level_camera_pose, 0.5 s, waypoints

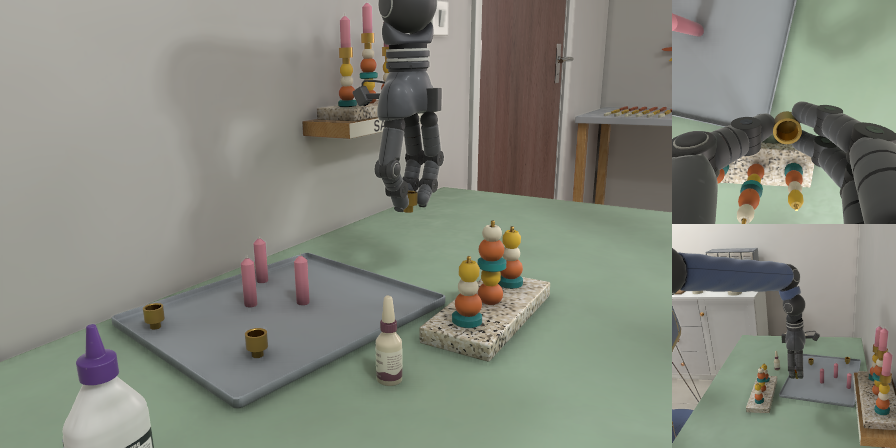R 98 197 847, -1 100 0, 58 0 81, 14, tips 0 -19 176, 15 17 178, -15 18 178. Base. Camera 343, -1 27 96, 100 4 0
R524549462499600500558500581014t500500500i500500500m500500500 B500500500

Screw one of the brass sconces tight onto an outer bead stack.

R549543449500600499533501594000t500510496i500490496m500493498
